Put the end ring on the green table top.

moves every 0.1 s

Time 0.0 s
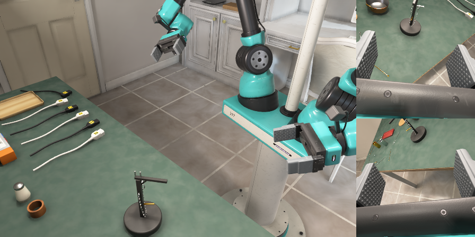C535 R488605499467524409420544541094 L558611373403523501500496600094

R500500500500500500460
R499501493501499501460
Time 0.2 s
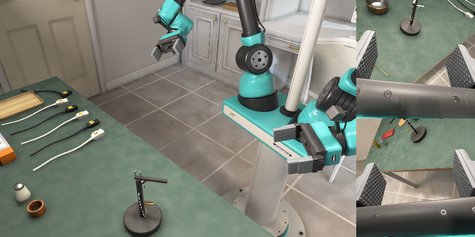C535 R488605499467525409420544541087 L558611373403523501500496600094

R499501482503497501460
R497502468506494502460
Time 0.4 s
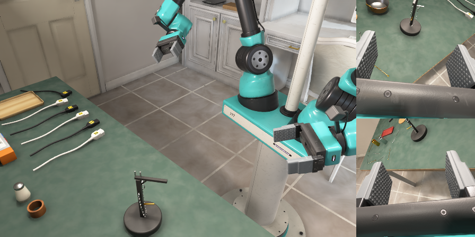C535 R488606494470527409418542540069 L558611373403523501500496600094

R496504456509492504463
R495505448510491504500
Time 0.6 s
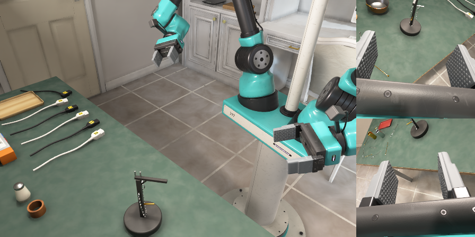C535 R486607483475533409414536537051 L558611373403523501500496600094

R496505447510491504500
R496506448510491504500
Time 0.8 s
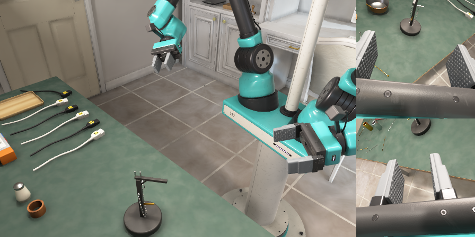C535 R485608472480539410411531533036 L558611373403523501500496600094

R495506447510491505500
R495506448510491505500
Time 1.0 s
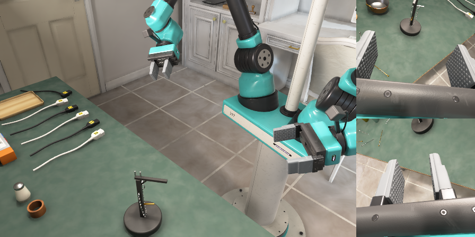C535 R484609460485545412408526529036 L558611373403523501500496600094

R495507448510491504500
R495507448510491504500
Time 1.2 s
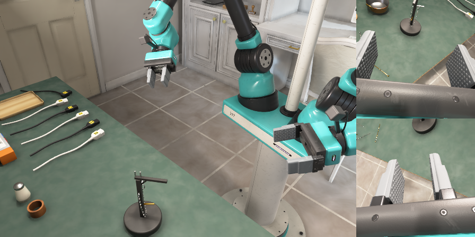C535 R483611449490551415405521524036 L558611373403523501500496600094

R495508449511491504500
R495509449511492505500
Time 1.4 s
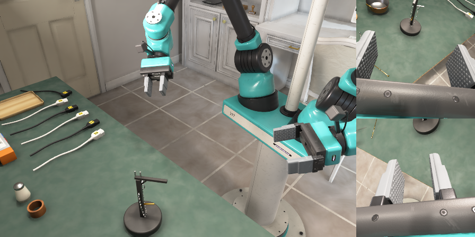C535 R482613438494558419403516519036 L558611373403523501500496600094

R495510449510492505500
R495511448510491504500
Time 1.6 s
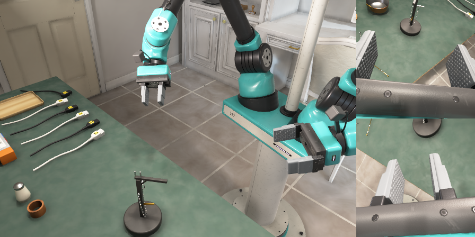C535 R481615426497564423402512513036 L558611373403523501500496600094

R494513449510491504500
R494515450510491505500
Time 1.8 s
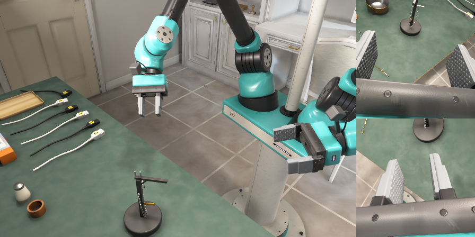C535 R479618415501570428401508507036 L558611373403523501500496600094

R494516451510492505500
R494518452510492504500
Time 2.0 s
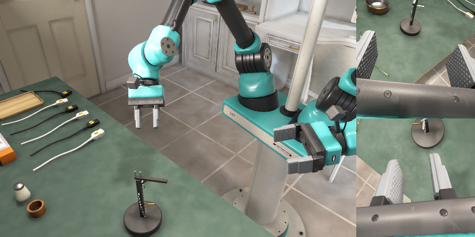C535 R478621404503575434400505501036 L558611373403523501500496600094

R494522452510491504500
R494522461509492504500
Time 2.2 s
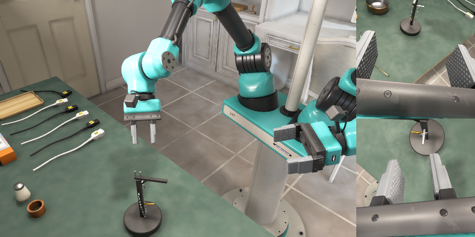C535 R477626394505580440400502494036 L558611373403523501500496600094

R496519472507494503500
R497513484504497502500
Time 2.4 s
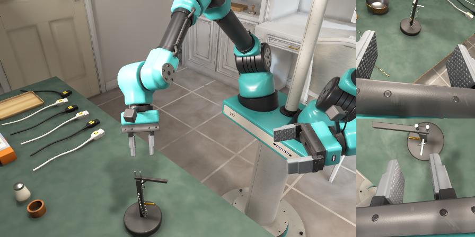C535 R476630389506583444400501490036 L558611373403523501500496600094

R498506495
R499501500
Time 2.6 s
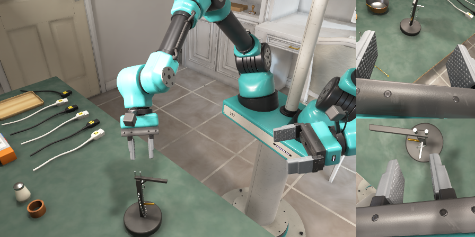C535 R476631388506583444400500490036 L558611373403523501500496600094

hold
R500500500500500500497
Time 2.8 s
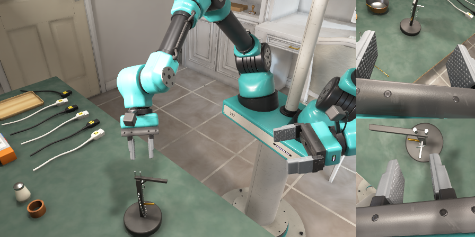C535 R476630388505583444400500490036 L558611373403523501500496600094

R499506499500500500496
R499514498
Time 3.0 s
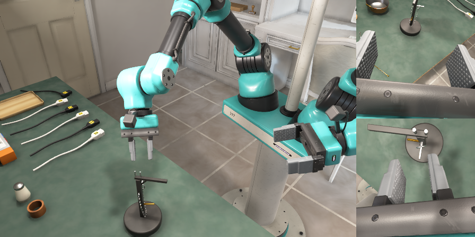C535 R476632388506583444400500490032 L558611373403523501500496600094

R498525497500499500500
R497535494
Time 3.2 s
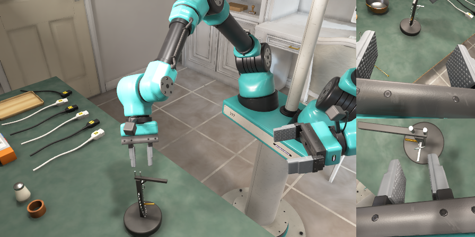C535 R475638387506583444401500489032 L558611373403523501500496600094

R497537492
R499532491500499500497
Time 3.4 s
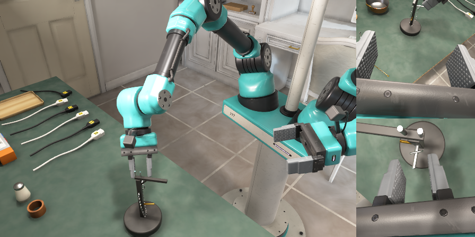C535 R475645386506583444401500489032 L558611373403523501500496600094

R500523492500499500496
R500517493
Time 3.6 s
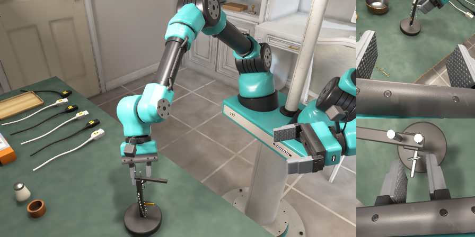C535 R475651383507583444401500488028 L558611373403523501500496600094

R500510495
R500504498
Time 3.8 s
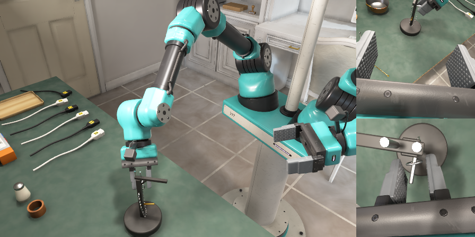C535 R474653382507583444401500488028 L558611373403523501500496600094

hold
R500500500500500500497
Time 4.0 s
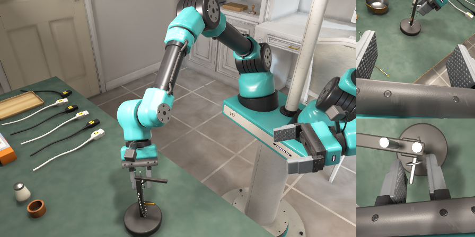C535 R475653382506583444401500488025 L558611373403523501500496600094

R500500500500500500496
hold
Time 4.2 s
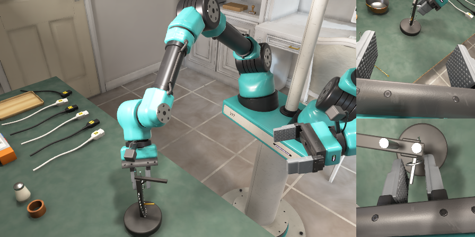C535 R475653382507583444401500488024 L558611373403523501500496600094

R500500500500500500497
R500500500
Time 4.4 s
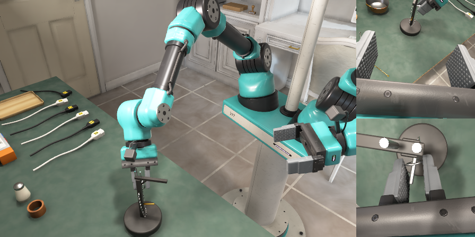C535 R474653382506583444401500488021 L558611373403523501500496600094

R500500500500500500497
hold
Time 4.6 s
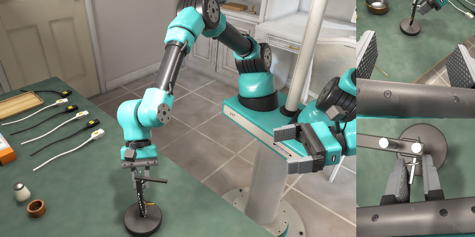C535 R474653382506583444401500489019 L558611373403523501500496600094

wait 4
R501498502
R501496505
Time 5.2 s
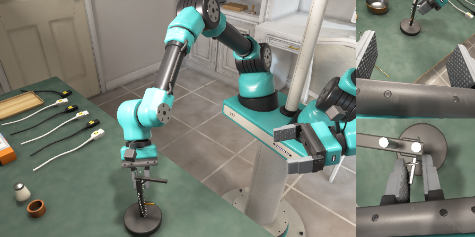C535 R475652383506583444401500489019 L558611373403523501500496600094

R502495510
R502496515
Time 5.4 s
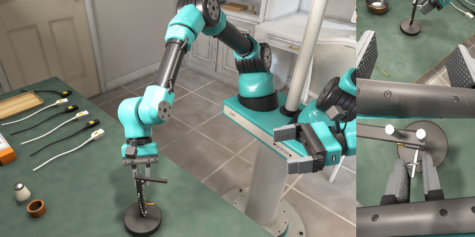C535 R475651385506583444401500488019 L558611373403523501500496600094

R502497518
R504499520
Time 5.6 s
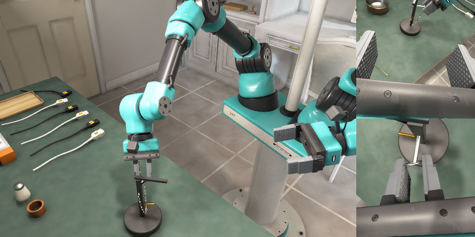C535 R476651389506583444401500488019 L558611373403523501500496600094

R513501521502500500500
R522505522504500500500
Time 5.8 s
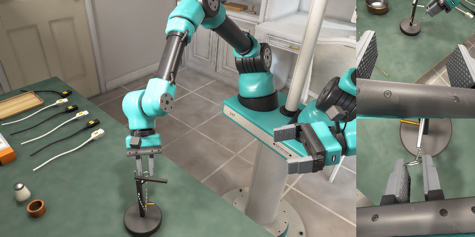C535 R478651393506583445401500489019 L558611373403523501500496600094

R529516518505500501500
R530527514506500501500
